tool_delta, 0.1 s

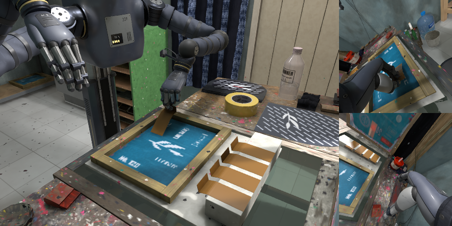R -225 201 541, 0 100 0, 72 0 -69, 96, tips 15 -12 123, 21 106 124, 4 106 125, -13 107 122, -28 104 102. L -6 447 869, 0 100 0, 57 0 82, 0, tips 15 -39 124, 24 -50 125, 5 -50 124, -10 -43 56, -22 -42 51. Base. Camera 538, -1 48 88, 100 1 0

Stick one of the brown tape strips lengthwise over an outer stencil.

R500500500 L500501501500500500501t501489496i498506497m500506497r500501500l501500500 B500500500
